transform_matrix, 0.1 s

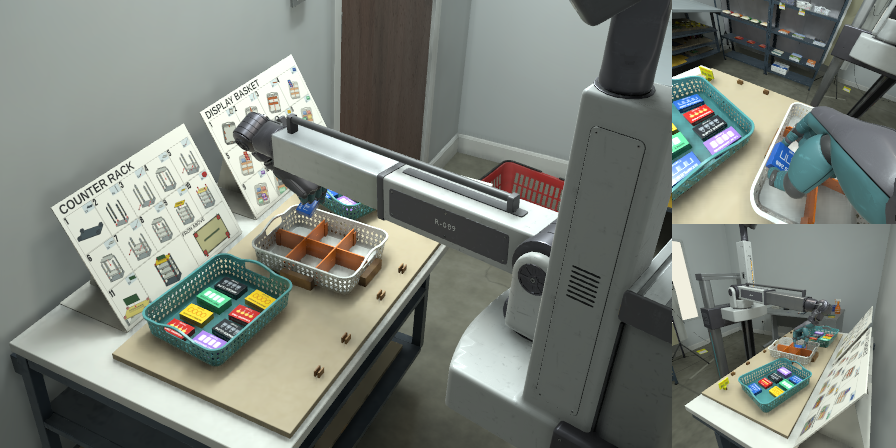R 730 -143 125, 15 -38 -91, -98 -19 -8, 13, tips 16 24 122, 16 71 123, 7 33 70, -8 29 64, -17 31 56. Base. Camera -350 1051 1139, 53 -63 -56, -76 -65 1
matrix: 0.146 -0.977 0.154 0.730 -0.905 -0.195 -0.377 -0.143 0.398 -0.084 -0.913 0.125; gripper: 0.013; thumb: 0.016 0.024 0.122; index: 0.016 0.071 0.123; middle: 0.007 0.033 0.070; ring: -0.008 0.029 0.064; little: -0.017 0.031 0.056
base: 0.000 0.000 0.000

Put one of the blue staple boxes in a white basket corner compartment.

matrix: 0.146 -0.977 0.154 0.730 -0.906 -0.194 -0.376 -0.143 0.397 -0.085 -0.914 0.125; gripper: 0.000; thumb: 0.016 0.039 0.118; index: 0.017 0.056 0.120; ring: -0.008 0.029 0.063; little: -0.017 0.031 0.057
base: -0.003 0.043 0.000
